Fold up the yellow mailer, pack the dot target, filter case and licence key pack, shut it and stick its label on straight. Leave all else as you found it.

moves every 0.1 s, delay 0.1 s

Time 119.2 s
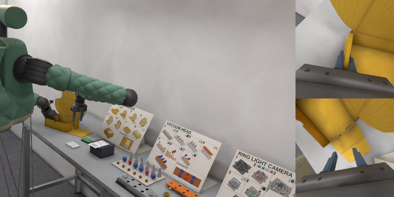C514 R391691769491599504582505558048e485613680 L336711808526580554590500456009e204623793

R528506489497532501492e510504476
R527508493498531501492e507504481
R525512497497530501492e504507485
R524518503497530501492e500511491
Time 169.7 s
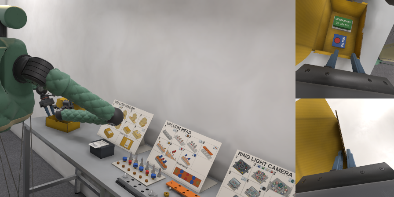C514 R370665807512478597490403479021e466647686 L333696797546586478456500410039e194595796

R500500496499501501510
R493500482495501502500
R488499467491500504509e504503491
R494499462485499508500e511497486
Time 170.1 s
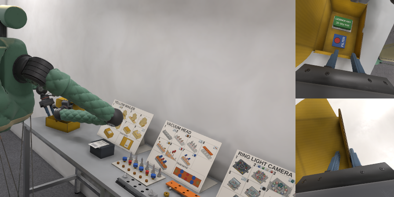C514 R368665803513483598492402484040e465648685 L333696797546586478456500410039e194595796

R505499466481498511500e519489482
R517499471477497513500e527479477
R525499473474496515500e533468474
R528499475473496516500e534461473
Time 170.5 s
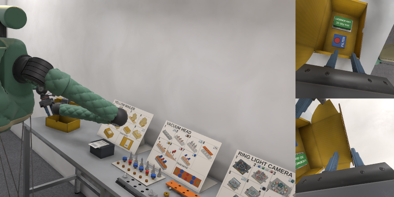C514 R371665789510513599509401512040e473644677 L333696797546586478456500410039e194595796

R528499476473496517500e532457474 L499505497
R527500476472496517500e532453474 L497493498
R528499478471496517500e531448475 L495479502
R527499484472496516500e525448481 L488469516500500499500
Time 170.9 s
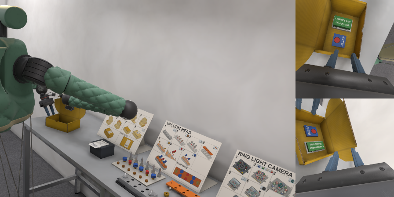C514 R382666780497550587530418548040e486627664 L332694797545587477456500410040e194595796

R527499491473496516500e520448487 L479469530500500498500
R525500501475496515500 L474473536499500498500
R525500509476497514500 L474474538499500497500
R524501514477497514500 L482476538e495494497
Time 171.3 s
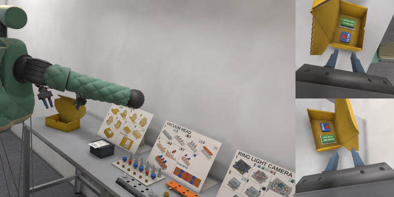C514 R392666777479575563542449575040e495607657 L325682810547585477456500410040e186590792

R525502516478497514500e499486511 L494478538499500499500e507494505
R524501517479497513500e495510510 L506480534e517497512
R522503516478497513500e491522515 L516487522499500500500e522501516
R515503515480497513500 L525493507498500501500
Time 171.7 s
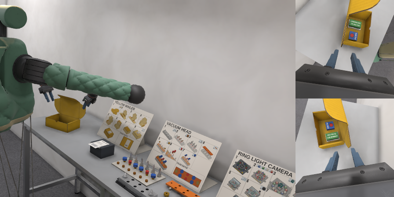C514 R402667784461584537546483587040e495601659 L323674825548584476456500410040e185587792

R501507514486498509500 L529499493497500501500
R487510513492499505500 L527502487497499502500
R475514511496499502500 L516502489
R473514509 L506499495500500500500
